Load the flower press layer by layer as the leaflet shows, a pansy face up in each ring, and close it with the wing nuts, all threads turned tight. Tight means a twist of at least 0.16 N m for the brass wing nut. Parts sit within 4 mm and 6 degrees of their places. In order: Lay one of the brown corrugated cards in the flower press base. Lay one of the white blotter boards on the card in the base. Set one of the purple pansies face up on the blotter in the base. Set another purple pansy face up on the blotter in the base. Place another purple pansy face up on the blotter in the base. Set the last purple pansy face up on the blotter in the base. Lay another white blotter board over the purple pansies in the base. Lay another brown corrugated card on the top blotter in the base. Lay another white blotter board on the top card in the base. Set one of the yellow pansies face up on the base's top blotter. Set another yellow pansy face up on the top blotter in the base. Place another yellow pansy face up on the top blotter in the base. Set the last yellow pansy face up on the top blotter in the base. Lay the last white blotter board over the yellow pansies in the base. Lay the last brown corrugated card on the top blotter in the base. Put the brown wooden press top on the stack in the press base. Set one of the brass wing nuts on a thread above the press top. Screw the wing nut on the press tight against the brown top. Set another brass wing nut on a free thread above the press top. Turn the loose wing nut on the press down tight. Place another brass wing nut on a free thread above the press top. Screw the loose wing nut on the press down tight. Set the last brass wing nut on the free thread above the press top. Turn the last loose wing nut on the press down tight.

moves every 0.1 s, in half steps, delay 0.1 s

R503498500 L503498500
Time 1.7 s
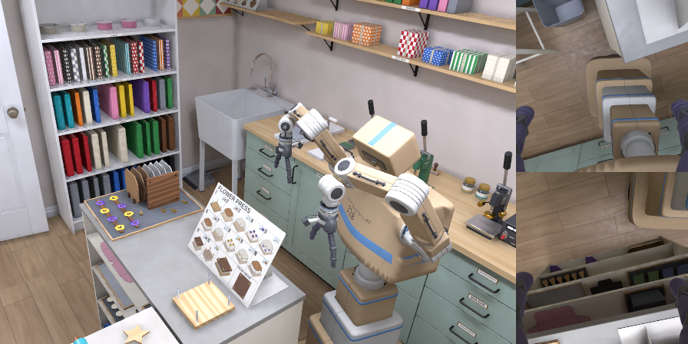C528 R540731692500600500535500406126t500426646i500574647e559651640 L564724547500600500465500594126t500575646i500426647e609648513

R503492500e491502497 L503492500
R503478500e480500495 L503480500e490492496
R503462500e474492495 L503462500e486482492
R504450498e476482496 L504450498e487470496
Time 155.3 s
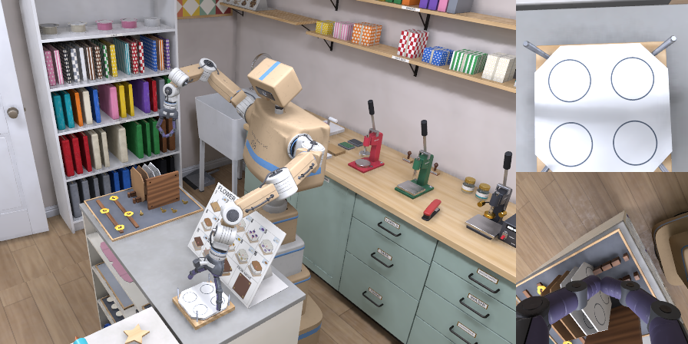C528 R395726764487599494599514509000t500491644i500505643e442652805 L466771543471593477438500578126t500594633i500407635e531684586

R433550527508476486500 L525380535510466510500
R458528518504484493500 L531372543513458510500
R479512508501492499500 L534370549516454510500
R493504502501496501500 L535370553516450512500
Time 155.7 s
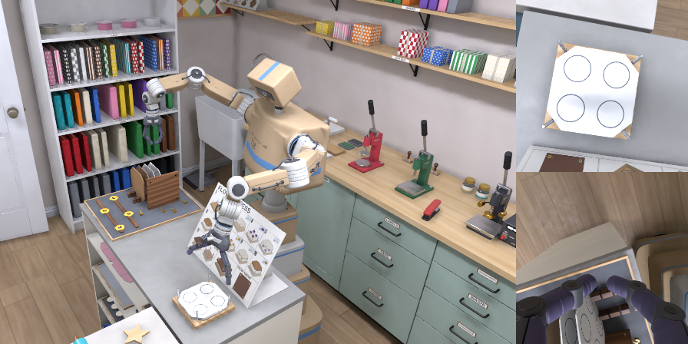C528 R380737770500600499596500527009t500486646i500512646e433658787 L470747550470592477423491563126t500596631i500404633e542671584

L535376556517448514500e531434516
L537386560520442514500e530422526
L541394567522436515500e532424530
L545402574524428518500e539428535
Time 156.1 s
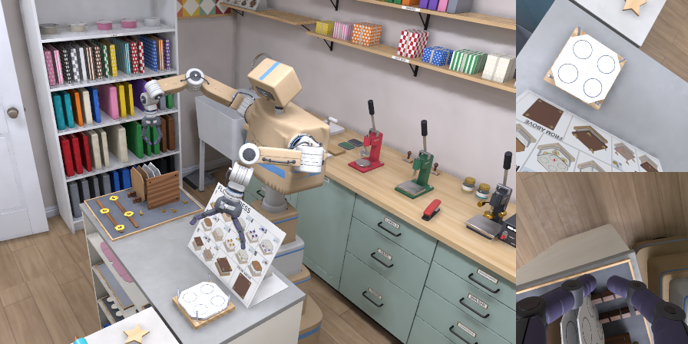C528 R379738770500600500596500528009t500486646i500512646e432658785 L478719563469592476406474522126t500596631i500404633e554653588

L550414578527424521500e542440534
L551428580527422521500e542450532
R504496501 L553446581527422521500e539462526
L550476581529424522500e533482515
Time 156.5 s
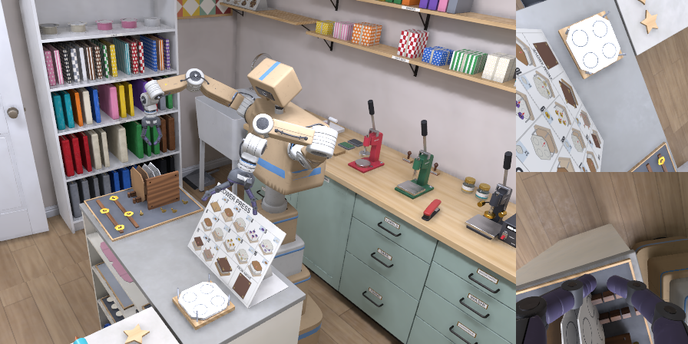C528 R379738770500600500596500528009t500486646i500512646e432659785 L487703577467591475412461472126t500596631i500404633e563645592

L548502580529424522500
L547520573526430519500
L541526561523440516500
L529524545519456512500
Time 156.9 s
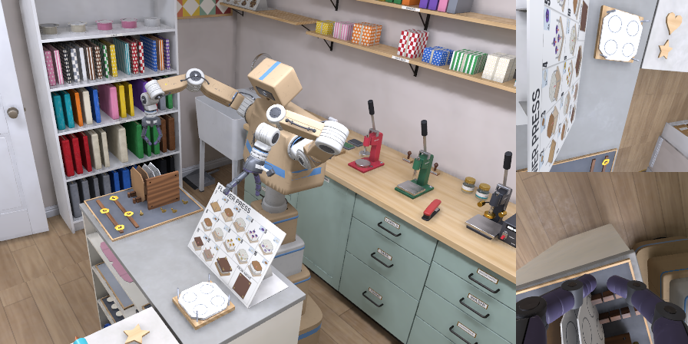C528 R379738770500600500596500528009t500486646i500512646e432659785 L496702592466590474447458426126t500596631i500404633e570643594

L519516529513472507500
L510506515
hold
hold
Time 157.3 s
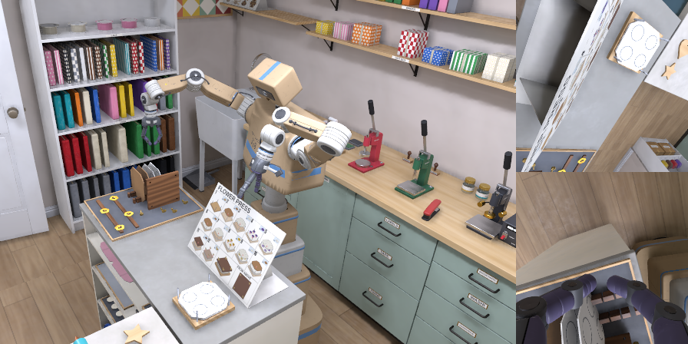C528 R379738770500600500596500528009t500486646i500512646e432659785 L501706599466590474468463413126t500596631i500404633e571644594

hold
B500500504
B500500516
B499500533
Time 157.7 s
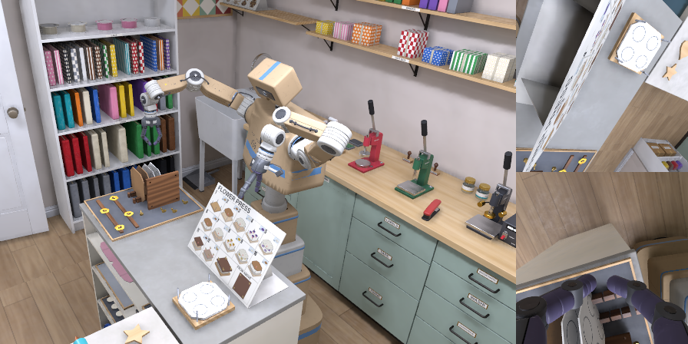C528 R378738768500600500596500529009t500486646i500512646e432659785 L502706599467591474469463412126t500596631i500404633e572644594

B499500548
B499499560
B499499566
B498500568
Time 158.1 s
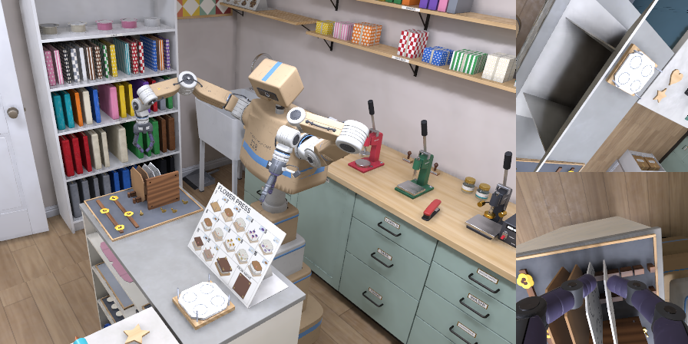C528 R372738741500600500589500545009t500486646i500512646e422658765 L523706595472591469484463408126t500596631i500404633e593644602

B498500564
B499500554
B500500538
B500500521
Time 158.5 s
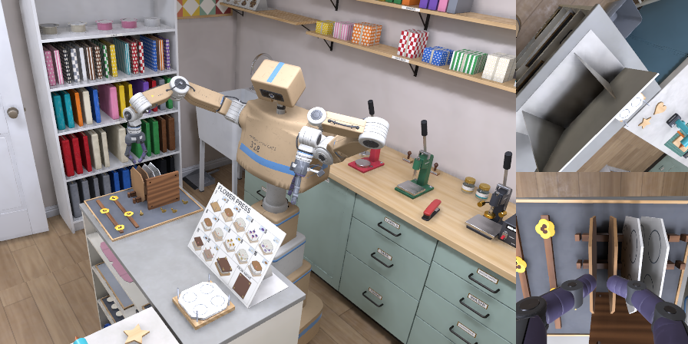C528 R371738717500600500582500558009t500486646i500512646e417658750 L541706595476591465498463407126t500596631i500404633e608644611

hold
hold
hold
hold
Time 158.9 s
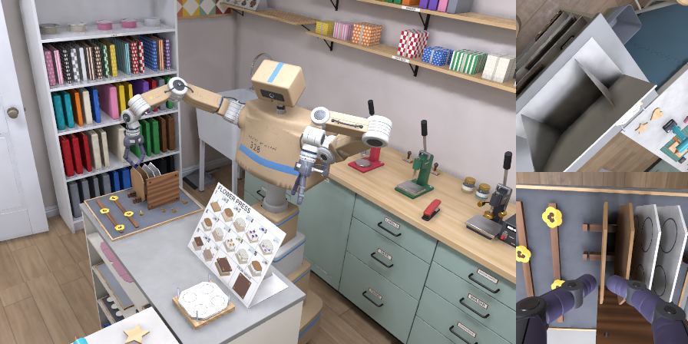C528 R371738713500600500580500560009t500486646i500512646e416659745 L544706595478591464500463407126t500596631i500404633e612644614

hold
hold
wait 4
R503504503
R503514503
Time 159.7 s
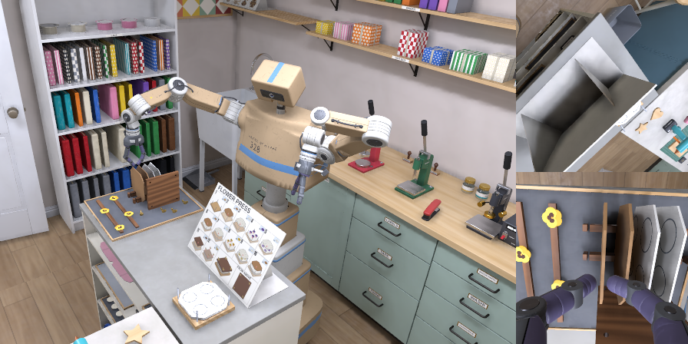C528 R371739713500600500580500560009t500486646i500512646e416659746 L544706595478591464500463407126t500596631i500404633e612644614

R503526503
R503534503e489528500
R503534503e487532499
R503530503e492524500
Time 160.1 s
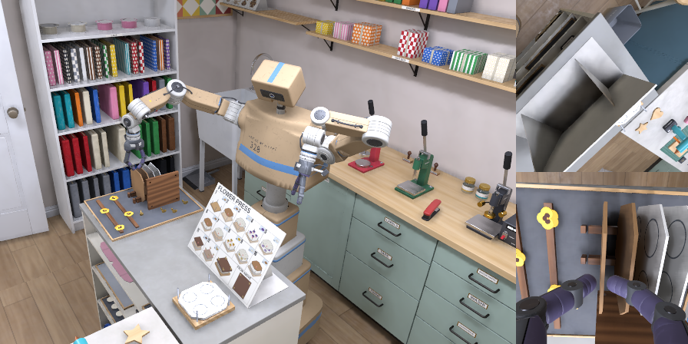C528 R371745713500600500580500560009t500486646i500512646e414662747 L544706595477591464500463407126t500596631i500404633e612644614

R503518503
R503508503
R504502501
hold
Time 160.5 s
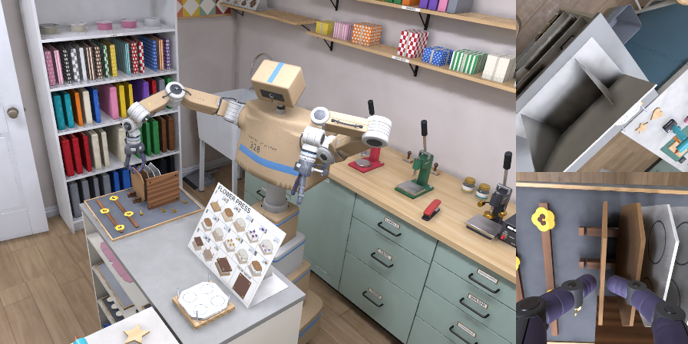C528 R371749714500600500580500560009t500486646i500512646e413665747 L544706595477591464500463407126t500596631i500404633e612644614

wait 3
Ri500501500
R503496500i500501501
hold
hold
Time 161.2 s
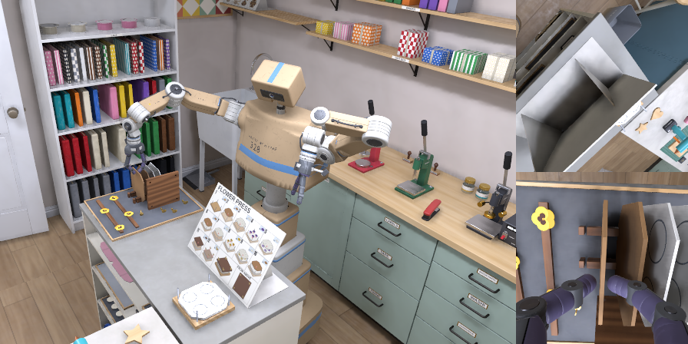C528 R371749713500600500580500560010t500486646i500513647e413665748 L544706595478591464500463407126t500596631i500404633e612644614

hold
Rt500504500i500494499
hold
Rt500504500i500494499
Rt500504500i500495500
Rt500502499i500497499
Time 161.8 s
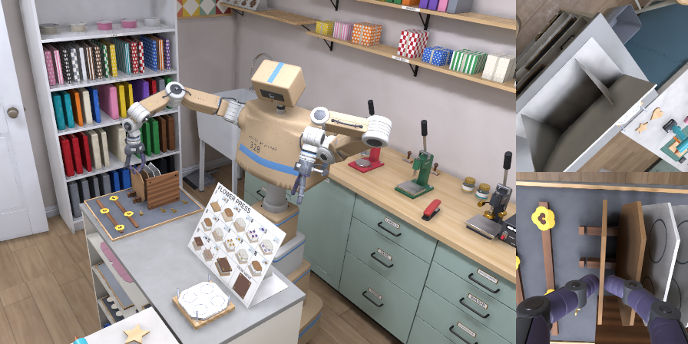C528 R371749713500600500580500560002t500490646i500509646e413665747 L544706595478591464500463407126t500596631i500404633e612644614

Rt500508496i500488494
Rt500513493i500480489
Rt500515492i500478487
Ri500478488 L501496501
R503492503 L503488503
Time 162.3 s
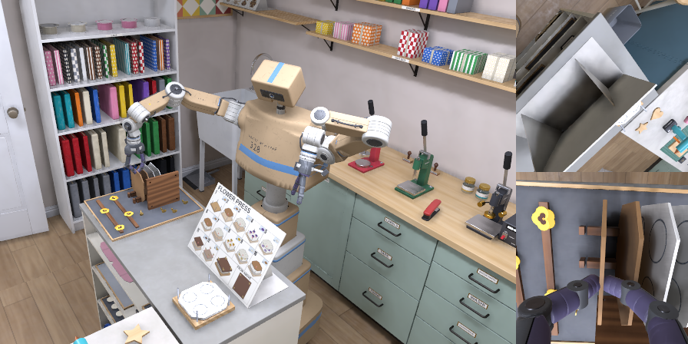C528 R371749713500600500580500560000t500492645i500507646e413665747 L544706595478591464500463407126t500596631i500404633e612644614

R503482503t500514493 L503476503
R504468501 L503462503
R503456500 L501454501
R501442499 L501456501
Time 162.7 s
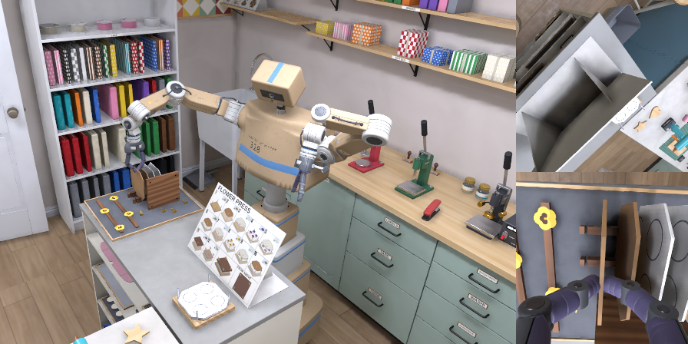C528 R371746713500600500580500560000t500492645i500507646e413663747 L544702595477591464500463407126t500596631i500404633e612642615

R503434497499500501500 L501466501
R504432482497500506500 L503480500
R503436459495500511500
R504440429489500520500 L501496501
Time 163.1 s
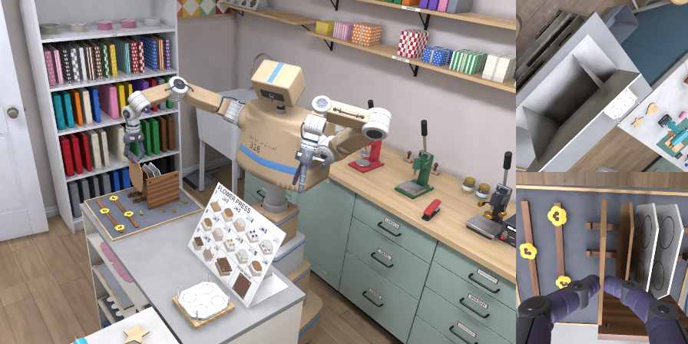C528 R371733711498600498580503560000t500492645i500507646e417657745 L544695595477591464500463407126t500596631i500404633e612639619

R504440407484500526500 L499494504
R508440397481496529500 L489484512501504499500e485482510
R515442392481490529500 L474468522506508497500
R532442400482478522500 L453446532508514497500e453454532
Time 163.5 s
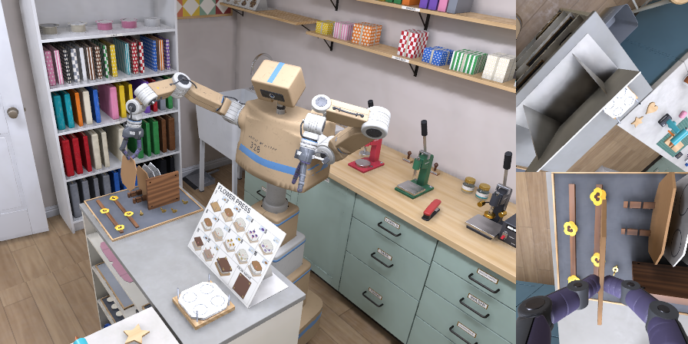C528 R371720693481598489578522559000t500492645i500507646e420651742 L543694596478591465499464407126t500596631i500404633e611637620

R550440410483462512500 L434432542510520496500e436442547
R569442428486446503500 L423428551511522494500
R585440437487432499500 L412432560514526494500e406450551
R589444444486424497500 L407456563514528494500e405464547
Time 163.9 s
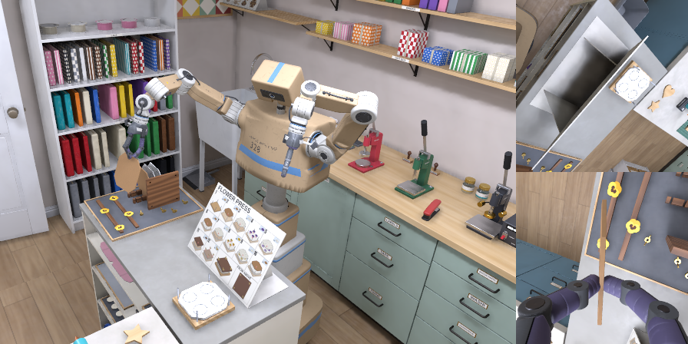C528 R382707671478593470553537576000t500492645i500507646e425645740 L528679606478595476483472405126t500596631i500404633e594623632

R589446447484420499500 L401480563515530495500e403480532
R592448453480418500500 L395504566517532497500
R597452460477422498500 L395524566518532498500
R606456474477430492500 L402542564517530500500
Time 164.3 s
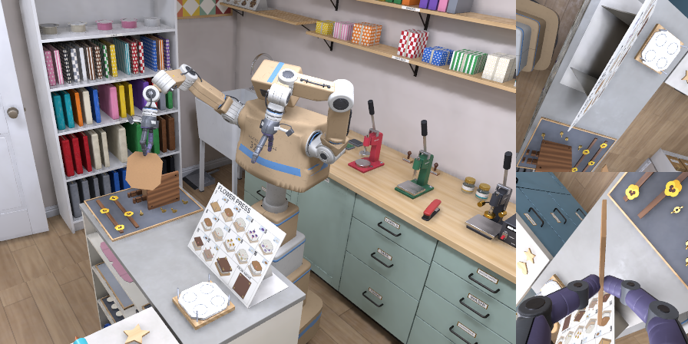C528 R401696659500588453504547588000t500492645i500507646e426642744 L506677620479597492462484409126t500596631i500404633e574621637

R614456485479434488500 L409558560517528500500
R620460493477442486500 L422576553514524500500
R627462497476446485500 L429592548513522501500
R629462502474450484500 L434598545513520504500
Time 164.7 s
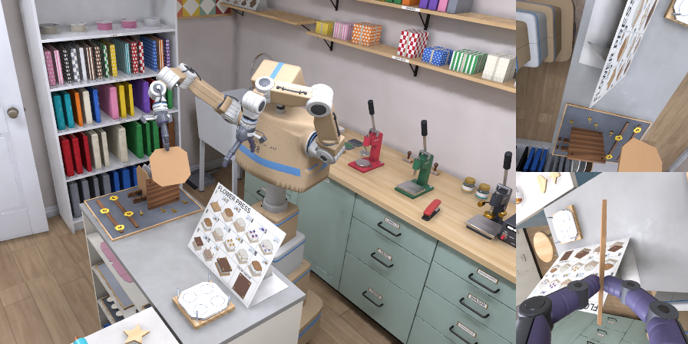C528 R426687655529579446471562573000t500492645i500507646e424644749 L487691632481598506444494417126t500596631i500404633e557629632

R625464503471454484500 L441594538511518505500
R613468500471460484500 L454578531510514504500
R599472501474468486500 L465560525507510504500
R568480501481478490500 L482532513504506504500
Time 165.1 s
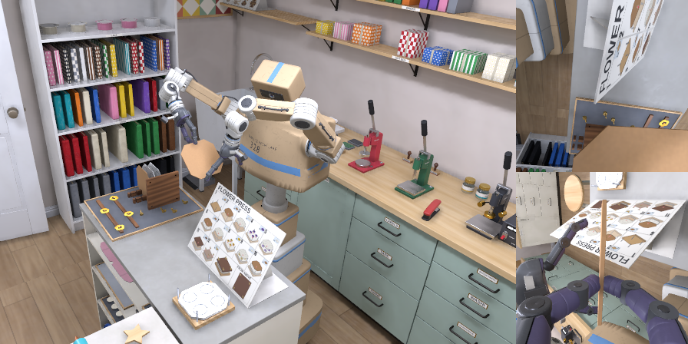C528 R449681654551566444459575551000t500492645i500507646e420649751 L476707640482597515435500424126t500596631i500404633e548637628

R544486500487486493500e493512499 L494514506
R524492501494492494500
L504500501500500500500t500499501
hold
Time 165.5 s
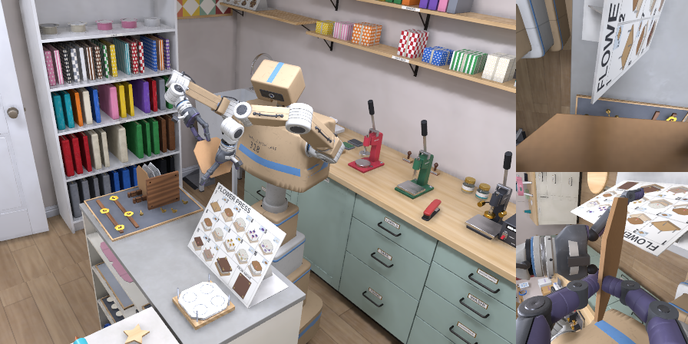C528 R459678654560558445457582539000t500491645i500506645e418651752 L473712642481597517433500426126t500596631i500404633e545640627

hold
Rt500515492i500480489
hold
L506498500
R506498500 L507498498
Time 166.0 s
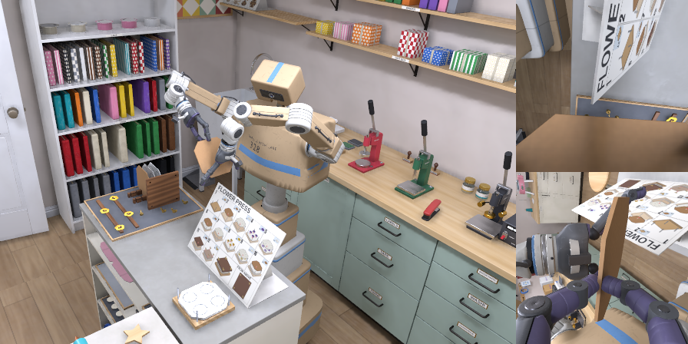C528 R459678654561557445458582539000t500491645i500506645e418652752 L473712642481597517433500426126t500596631i500404633e545640627

hold
L504498498
hold
hold
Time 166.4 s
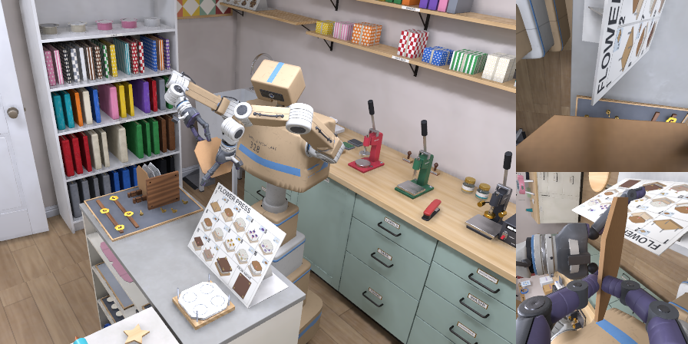C528 R459678654561557445458582539000t500491645i500506645e418652752 L473712641481597517433500426126t500596631i500404633e545640627

B500500497
B500500486
B499500469
B499500453
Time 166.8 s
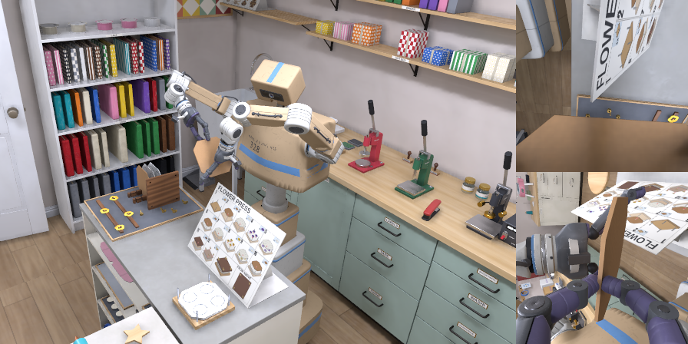C528 R457678656559558443459582540000t500491645i500506645e419652754 L471712643481597518431500428126t500596631i500404633e544640627

B499500441
B499501434
B499501432
B499500437
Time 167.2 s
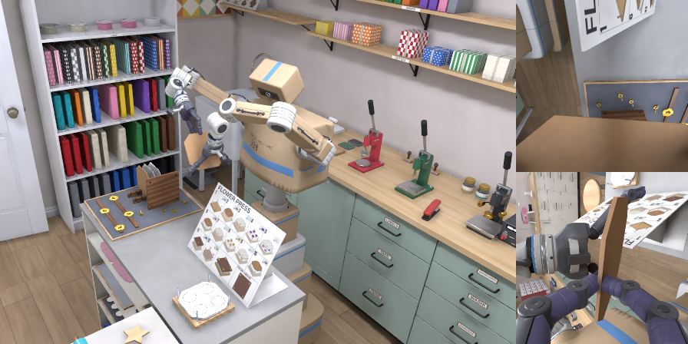C528 R448678672548557434466582546000t500491645i500506645e427652773 L460712656485597521419500441126t500596631i500404633e529640627

Rt500516492i500481490 B499500445
B499500460
Li500500499 B500500477
hold
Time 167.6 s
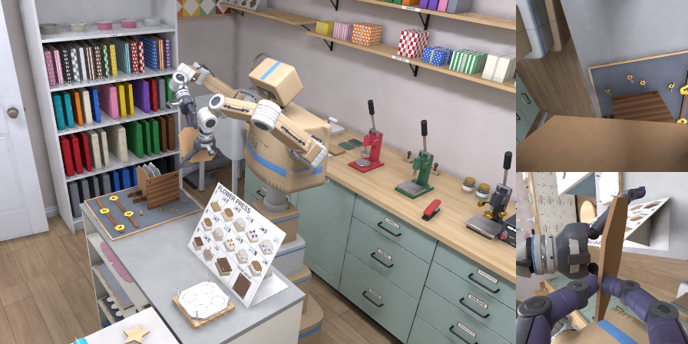C528 R443678686538557427474582551000t500491645i500506645e438652791 L452712668488597523411500453126t500596631i500404633e514640630

hold
hold
Li500496498
hold
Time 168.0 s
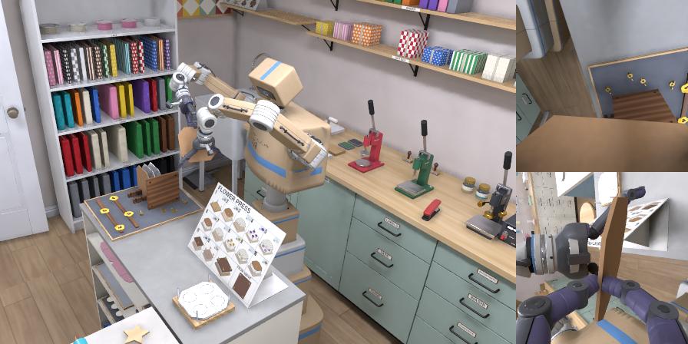C528 R443678685538557427474582551000t500491645i500506645e438652791 L452712668488597523411500454126t500596631i500407634e514640630

Li500496498
hold
Li500501501
hold
Li500502501
R504500498
R504508498
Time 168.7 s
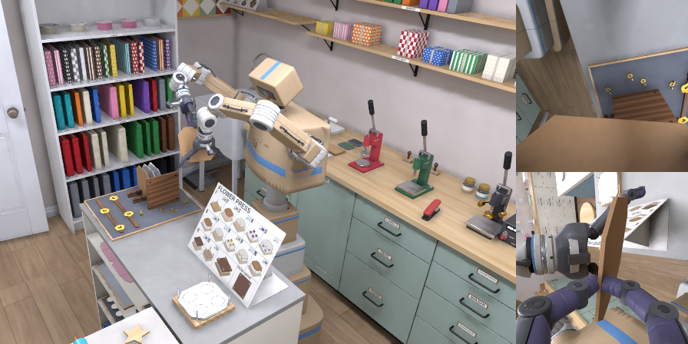C528 R443678685538557427474582551000t500491645i500506645e438652791 L452712668488597523411500453126t500596631i500404632e514640630

R504524498 Li500501500
R504550498 Lt500501499
R503574500
R503596500 Li500498499
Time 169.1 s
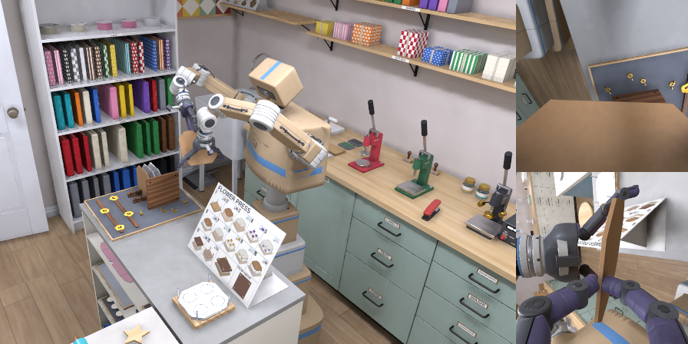C528 R443684685538557428473582551000t500491645i500506645e437655791 L452712668488597523411500453126t500596631i500406633e514640630

R504610498 Li500498499
R506606500
R506590500
R506560500
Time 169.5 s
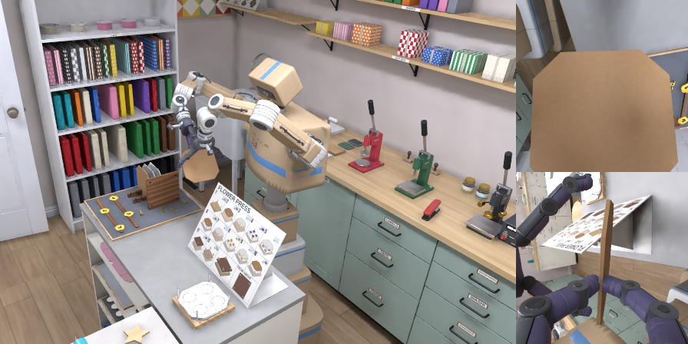C528 R443706685538557428474582551000t500492645i500506645e432665792 L452712668488597523411500454126t500597631i500404633e514640630

R503534500
R503514500
hold
hold
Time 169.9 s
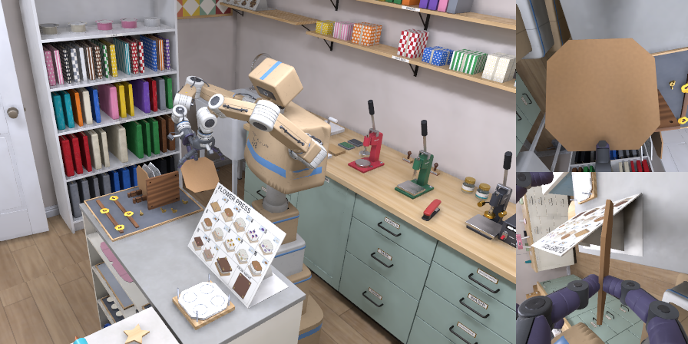C528 R443715685538557427474582551000t500492645i500506645e431670792 L452712668488597523411500454126t500597631i500404633e514640630

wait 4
R503498500
hold
hold
R503496500t500516491i500481491 L503502500501500501500t500499501i500502502
L503510503503500503500t500494504i500509506
L502524504506500503500t500498501i500503502
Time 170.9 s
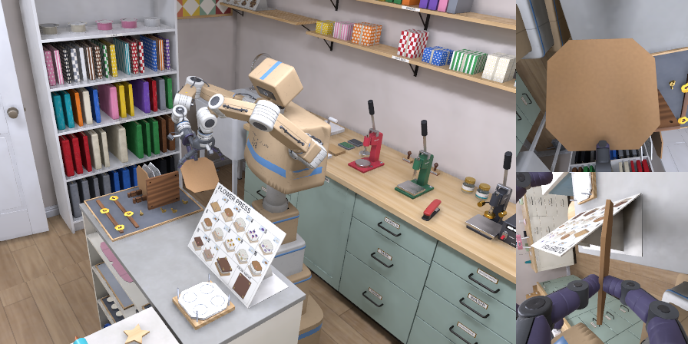C528 R443715685538557427474582551000t500492645i500506645e431670793 L452713668488597523411500454126t500596631i500404633e514640629

L499534507507502504500t500494504i500510506
L497544511510502504500t500499502i500499499
L499548513510500504500
L499540510509500505500t500501500
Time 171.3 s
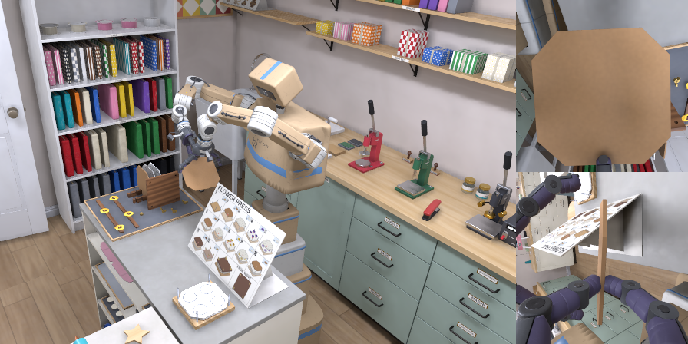C528 R443715685538557427474582551000t500492645i500507646e431670793 L451720670486595528411500454126t500591635i500412638e512645625

L499530507507500504500
L502518504
L504506501501500501500
L503500500
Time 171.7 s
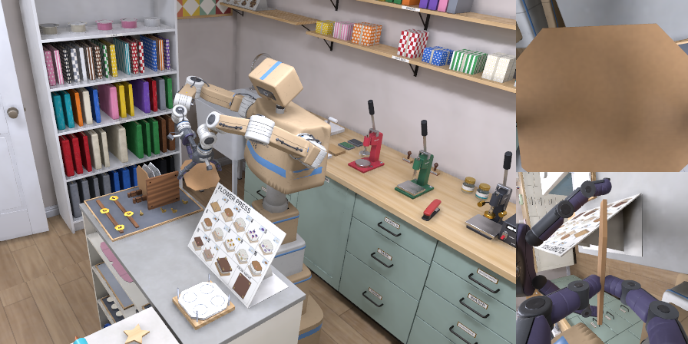C528 R443715685538557427474582551000t500492645i500507646e431670793 L450727672484593533411501454126t500592635i500409636e510651621

Rt500514493i500479490
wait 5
L503498500
hold
hold
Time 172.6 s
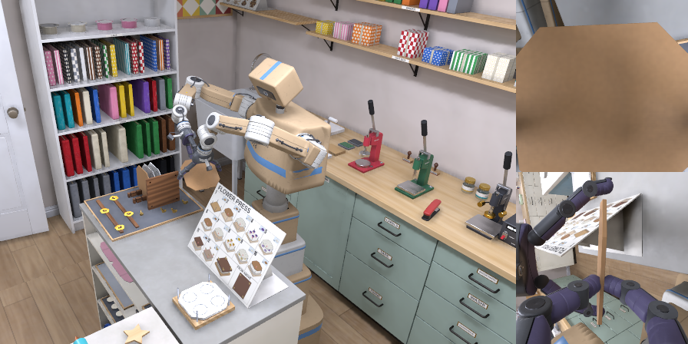C528 R443715685538557427474582551000t500492645i500507646e431670793 L449727672484593533411501455126t500592635i500409636e510651621

hold
Lt500487509i500513509
hold
Lt500487508i500514508
Lt500499500i500503502
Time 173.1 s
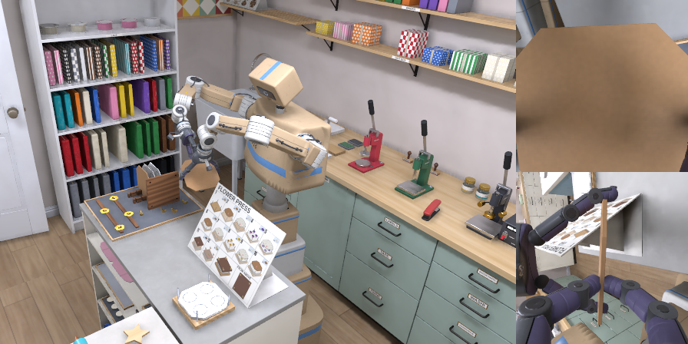C528 R443715685538557427474582551000t500492645i500507646e431670793 L449727672484593533411501454126t500583641i500415641e510651621

Lt500498500i500508503
Lt500497501i500510504
Lt500494503
hold
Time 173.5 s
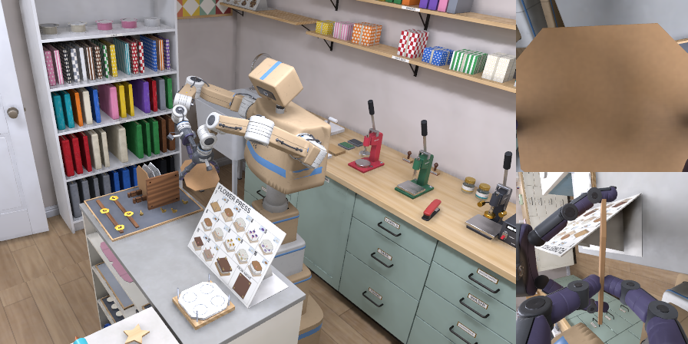C528 R443715685538557427474582551000t500492645i500507646e431670793 L449727672484593533411501455126t500584640i500418642e510651621

Li500507503
hold
Ri500479489
Rt500507497i500489495
Rt500501500i500499500
Rt500498500i500502500
Rt500497500i500504500
hold
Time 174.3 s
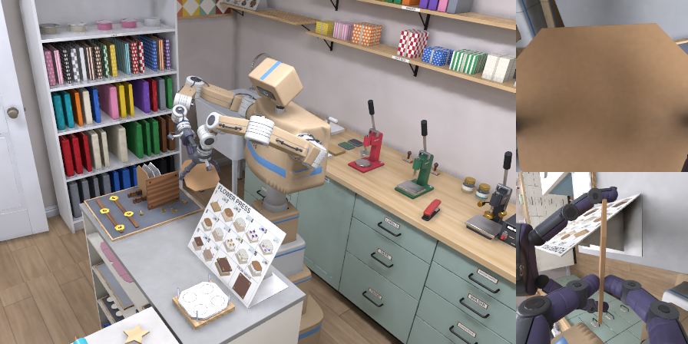C528 R443715685538557427474582551002t500490646i500509647e431670793 L449727672484593533411501455126t500583641i500417641e510651621

hold
Ri500502500
Rt500499500i500502500
R503496500
R500494503t500499500
R496488513
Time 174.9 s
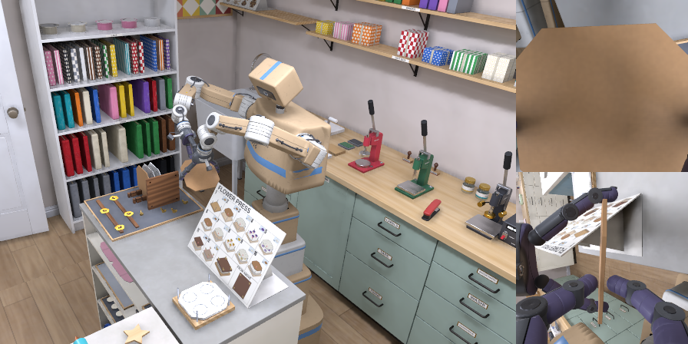C528 R443715685538557427474582551008t500488645i500512646e431670793 L449727672484593533411501454126t500583641i500417641e510651621

R491480524t500499501e509484517
R480478536507504498500e510482518 L501496493499502504500
R463484545520512494500e510478515 L495494482497506509500
R449500551534522488500e510472501 L488492463495512517500
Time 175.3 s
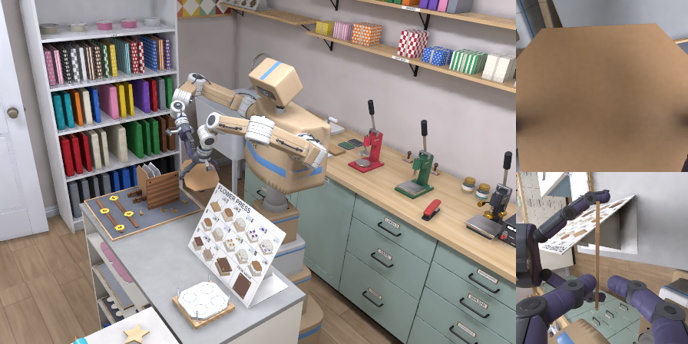C528 R439712692537559428476580554009t500487646i500513647e433667797 L449727671482593533410499455126t500583641i500417641e510651621

R436518552546534483500 L479490444492516526500
R429532551555544483500 L476488427489520531500
R425540550561550486500 L474486417487522537500
R420544551562556487500 L475488410484522537500
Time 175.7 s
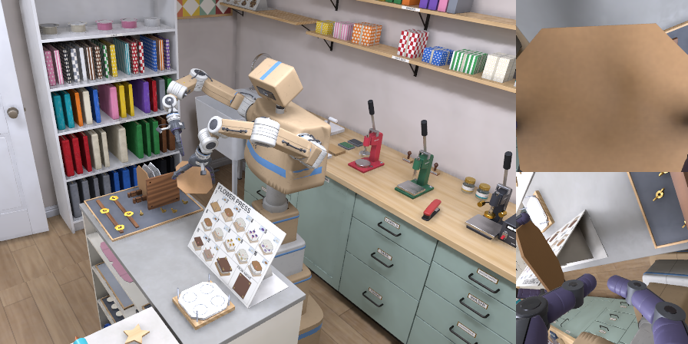C528 R424718703528577443503559581010t500487646i500513647e435661795 L443726659469590530408479468126t500583641i500417641e515650615

R419544553561560492500 L480488408480520536500
R421544554558564497500 L484494410478520532500e532502467
R422546553555566503500 L488504414478518523500e525504474
R425546550551564507500 L492516412478516515500
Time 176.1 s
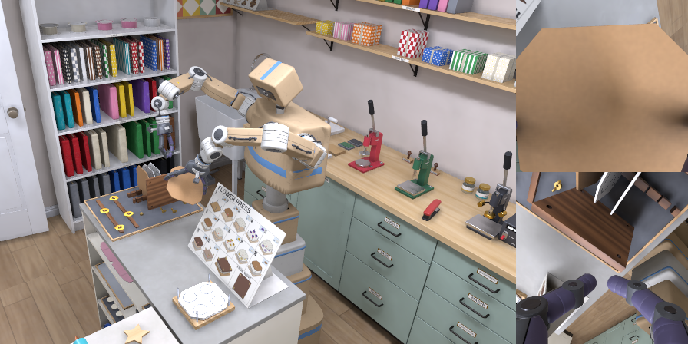C528 R406728715515594469544522587010t500487646i500513647e435655781 L438724639452584524412454488126t500583641i500417641e523651606

R429542545545560510500 L495526412479516508500
R440534539537552511500 L498532415477516503500e498534479
R457524531527540509500 L501536415477516500500e494542477
R478514517517522508500 L505536416479516499500e494536483
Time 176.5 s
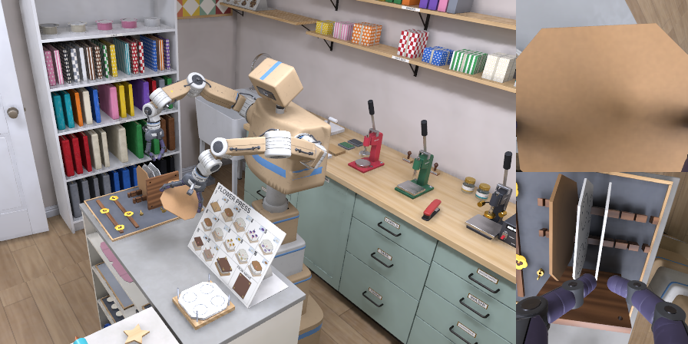C528 R391737726502600496578501563010t500487646i500513647e435659761 L436732618450585516415449509126t500583641i500417641e526657599

R493506510509510505500 L512534418477516498500e495532487
L517536419477516498500e495534487
L518536420477516498500e491534489
R504500501 L519536416476518496500e494532489
